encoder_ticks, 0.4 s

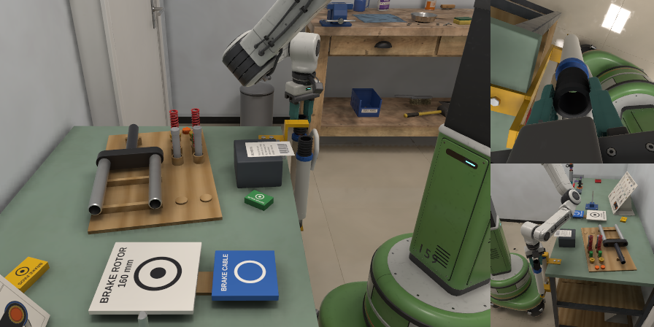R joints 52 43 88 84 -43 -87 -53, 190 -419 38, 0 0 -100, -99 -11 0, 40. Torso joints 597. Base. Camera 840 590 558, -36 -79 -49, -91 42 0
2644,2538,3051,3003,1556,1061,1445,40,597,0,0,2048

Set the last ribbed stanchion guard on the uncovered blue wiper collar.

2647,2529,3052,2982,1565,1078,1455,30,597,0,0,2048
